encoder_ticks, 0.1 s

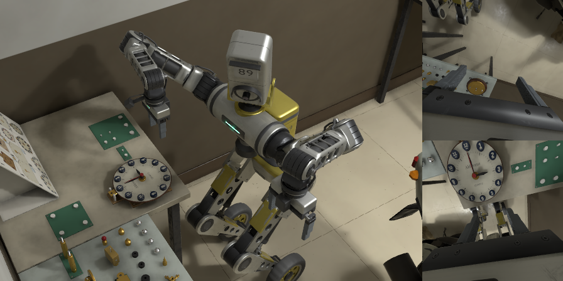R joints 132 43 -94 114 -52 100 81, 319 -144 195, 0 0 -100, -12 -99 0, 60. L joints 0 143 4 67 140 -111 -11, 325 466 334, 0 0 -100, 0 100 0, 110. Torso joints 234. Base. Camera 1021 1009 1469, -45 -55 -70, -78 62 1
3547,2534,983,3341,1461,3185,2964,60,2051,3673,2094,2808,3639,787,1919,110,234,0,0,2048

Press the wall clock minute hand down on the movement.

done
